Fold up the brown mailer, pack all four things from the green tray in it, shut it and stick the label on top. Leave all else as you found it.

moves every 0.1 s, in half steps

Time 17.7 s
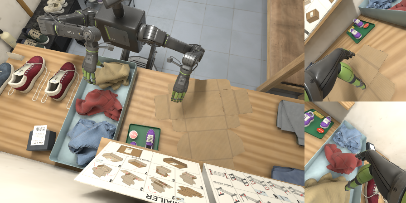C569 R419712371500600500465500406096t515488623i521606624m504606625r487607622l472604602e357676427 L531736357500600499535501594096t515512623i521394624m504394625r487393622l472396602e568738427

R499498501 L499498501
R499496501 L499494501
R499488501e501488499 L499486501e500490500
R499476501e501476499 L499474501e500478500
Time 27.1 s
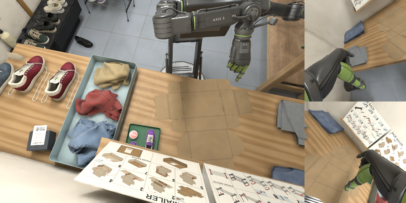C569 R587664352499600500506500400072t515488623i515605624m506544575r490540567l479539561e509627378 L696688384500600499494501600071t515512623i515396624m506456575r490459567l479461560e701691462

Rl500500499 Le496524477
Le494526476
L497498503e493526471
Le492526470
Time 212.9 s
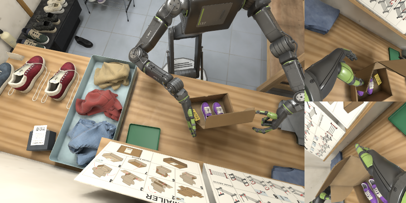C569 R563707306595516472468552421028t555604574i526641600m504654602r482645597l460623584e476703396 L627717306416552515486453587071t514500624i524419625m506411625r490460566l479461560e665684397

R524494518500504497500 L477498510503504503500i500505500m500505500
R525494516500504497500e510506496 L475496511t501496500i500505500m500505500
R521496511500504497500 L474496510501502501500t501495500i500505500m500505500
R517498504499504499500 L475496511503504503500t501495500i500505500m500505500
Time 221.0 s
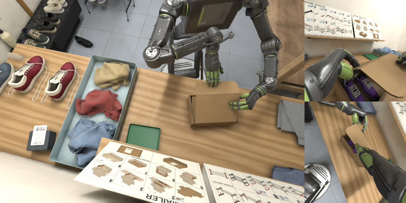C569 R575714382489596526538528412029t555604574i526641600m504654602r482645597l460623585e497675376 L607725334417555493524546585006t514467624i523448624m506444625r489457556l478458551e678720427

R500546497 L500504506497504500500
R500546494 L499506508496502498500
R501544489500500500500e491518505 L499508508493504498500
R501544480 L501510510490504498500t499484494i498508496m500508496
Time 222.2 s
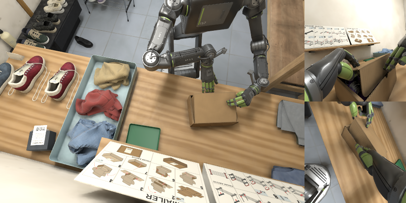C569 R576738379489596525538528412028t555604574i526641600m505653603r483643599l460623585e495688379 L607733339418552476526571566006t513467624i523448625m507443625r489457556l478458551e669732437

Rm499502498r498503497
Lt501482494
R502488506500502500500r498503496 Lt500491497i499505498m499504498
R509476516500506500500m499501499 Lt500501500i500499500m500499500
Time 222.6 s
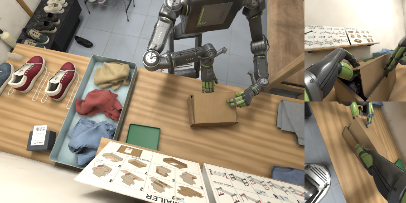C569 R576737380489596526538529412028t555604574i526641600m505652603r482644599l460623585e495688379 L607733339418552477526571565007t514468624i523448625m507443625r489457556l478458551e669732437

R513458521499508499500m499500499 Lt500502500i500498500m500497500
R513442515499508499500m499500499r499503496 L498504504t500504500i500496500m500495500
R508438503m500501499r501499501 L498504504t500503500i500497500m500496500
R501440489m501501499 L500506503
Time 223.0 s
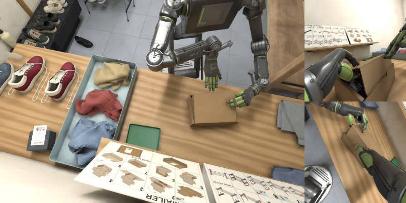C569 R579725381490596526534528410029t555604574i526642600m504654602r482646596l460623585e500684376 L607734339418553478527570566018t513473624i524443625m507438625r489457556l478458551e670732437

R499456469
R500482449 Lt501499499
R501502441r500500501e493492501 L497502500t501498499
R501512443 Li499502499
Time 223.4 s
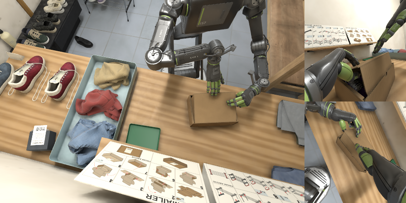C569 R579723370490596526534528410028t555604574i526642600m505653602r482646597l460623585e499680376 L607734339418553478528570566020t513474624i524442625m507437625r489457556l478458551e670732437

R500522460 L500502503m501501500
R500538484 L503500503t503498500i500501500m499500500r501503510l501503508
R499532499 L515498508t503494499i500503499m499503499r501503509l501503507e514494507
R500516503 L533496513t502491498i499506498m499505498r500501504l501501503e522492513
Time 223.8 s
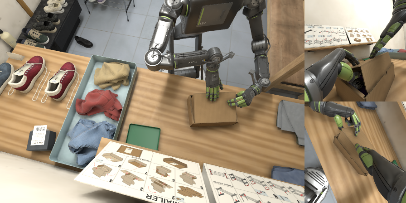C569 R579729366490596526534528410029t555604574i527642599m505653602r482645597l460623585e498683377 L609734340418553478528570566019t515473624i524440626m507436625r490460564l478461558e671732437

L547492520t501492499r500500497l501499498e524492518
L552488523t500495499r500500497e526490523
R498502504i500502497 L552486523t500498500r500500497l501499498e528488523
R498506504i500503496 L552480523t501499500i500502500m500502500r500500497l500500498
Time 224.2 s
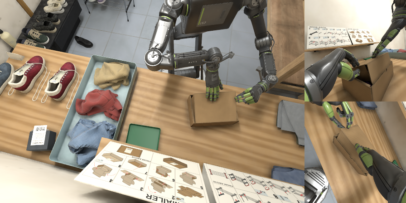C569 R579730367490596526534528410029t555604574i527642599m505654602r482645597l460623585e498684377 L621732345418553478528570566009t515467623i523445624m506441624r490459560l479459554e677730442

R498514507i500502497 L550470523t500503502i501491502m500496502r500500505l500501505
R496524511 L544460520i501491502
R496530511i501502497m500499501 L535460509t500502501i500493501m500496501
R499528508i501502496 L526464499501500501500
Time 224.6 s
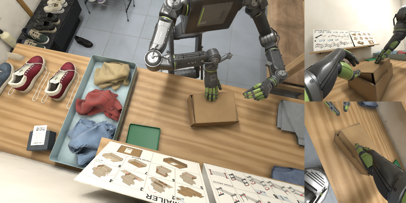C569 R579735368490596525534527410029t555604574i527642599m505654601r482645597l460623585e498686378 L630725348418553478528570566018t515470624i524437626m507437626r490459565l479461559e683726446

R498526507i500502496 L520470490504498502500
R497526505i500500499 L518472487508498503500
R498524504m500498502 L516472485510496505500
R498520504i500500499 L515474484511496504500
